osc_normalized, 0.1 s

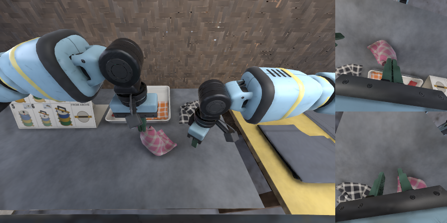R 418 -114 922, 0 0 -100, -79 62 0, 34. L 413 83 1011, 1 0 -100, -1 100 0, 1. Base. Head 0 46. Camera 196 0 1307, 70 0 -72, 0 -100 0

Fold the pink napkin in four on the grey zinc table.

[0.036, 0.025, -0.009, 0.000, 0.002, 0.105, 0.38, -0.021, 0.022, -0.013, 0.000, 0.000, 0.000, 0.99, 0.000, 0.000, 0.000, 0.000, 0.000]
